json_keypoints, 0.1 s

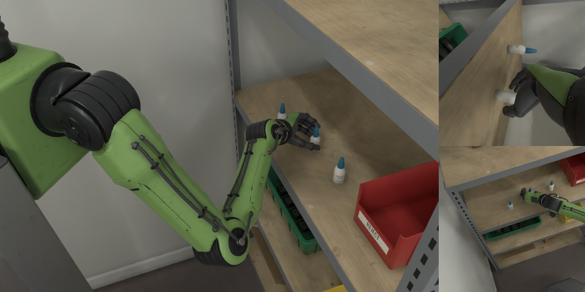R 541 -399 1073, 40 -71 -58, 87 49 0, 45, tips 15 17 124, 21 77 125, 4 77 125, -13 77 122. Camera -252 -585 1792, 63 39 -67, 46 -88 -9
{"arm": {"points": [492.5, -313.1, 1142.1, 512.6, -414.5, 1073.1, 569.1, -382.5, 1073.0], "thumb": [14.8, 16.9, 124.3], "index": [21.4, 76.6, 125.2], "middle": [4.0, 76.9, 125.5], "ring": [-12.5, 77.0, 122.0]}}

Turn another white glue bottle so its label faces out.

{"arm": {"points": [493.4, -314.3, 1139.9, 513.7, -415.7, 1070.9, 569.9, -383.9, 1070.9], "thumb": [15.0, 17.3, 124.3], "index": [21.3, 76.0, 125.1], "middle": [4.1, 76.3, 125.4], "ring": [-12.5, 76.7, 122.0]}}
